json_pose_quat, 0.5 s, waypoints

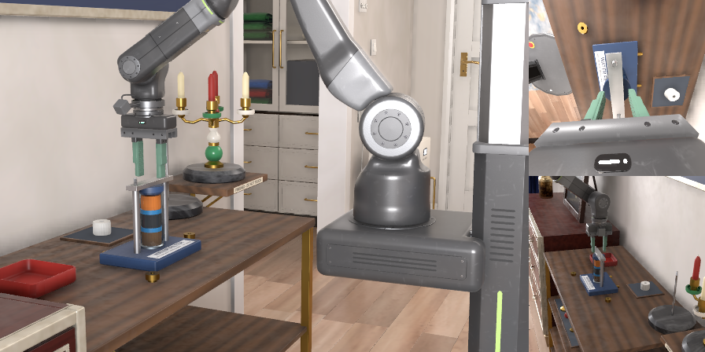R 591 36 190, 0 0 -100, 100 0 0, 42. Base. Camera -297 1435 476, 40 -90 -18, -91 -41 0
{"arm": {"position": [0.591, 0.036, 0.190], "rotation": [0.000, 0.706, 0.708, -0.003], "gripper": 0.042}, "base": [0.000, 0.000, 0.000]}

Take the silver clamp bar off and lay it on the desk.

{"arm": {"position": [0.591, 0.036, 0.174], "rotation": [-0.001, 0.708, 0.706, -0.001]}}
